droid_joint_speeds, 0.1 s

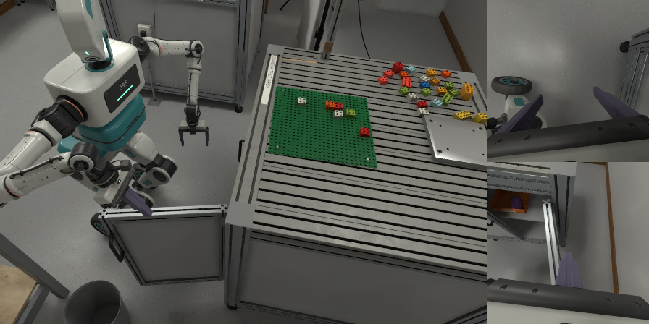R joints 120 84 -96 116 92 -84 -155, 462 -387 928, 48 8 -88, 14 -99 -1, 0. L joints 54 61 -122 106 39 -41 8, 235 331 418, 0 1 -100, 92 40 0, 128. Torso joints 195. Base. Camera 869 -761 1790, -18 60 -77, 94 35 5

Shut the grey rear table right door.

[-0.42, 0.21, -0.19, 0.03, -0.27, 0.54, -0.17, 1.00, 0.00, 0.00, 0.00, 0.00, -0.01, 0.00, 0.00, 0.00, 0.000, 0.000, 0.000, 0.00]
